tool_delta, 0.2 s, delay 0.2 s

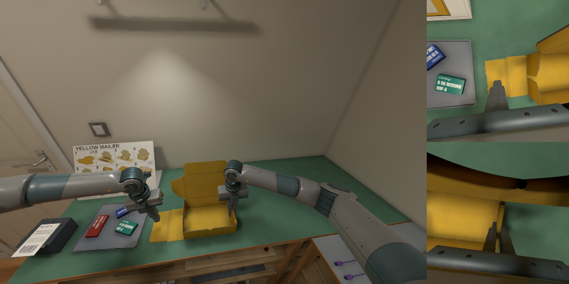R 89 654 415, 2 100 -7, 99 -2 12, 9. L -252 621 368, 11 99 7, 98 -12 17, 0. Base. Camera 685, 0 52 86, 100 0 0

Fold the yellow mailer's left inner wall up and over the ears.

R501500514498500501491 L507448531514495507500 B500500500
